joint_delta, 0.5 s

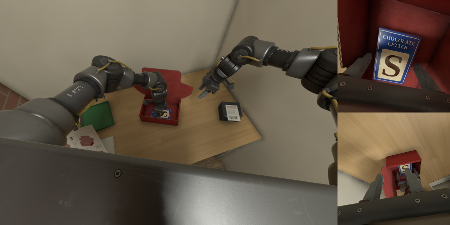R joints 84 24 -100 81 -58 8 59, 582 -107 1009, 0 38 -93, -100 0 0, 50. L joints 72 7 -119 64 -54 -4 60, 533 120 814, 0 0 -100, 100 -1 0, 98. Torso joints 886. Base. Head 8 60. Camera 117 9 1564, 49 7 -87, 14 -99 0

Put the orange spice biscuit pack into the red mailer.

R500499500499500500500500 L618646510717453500517497
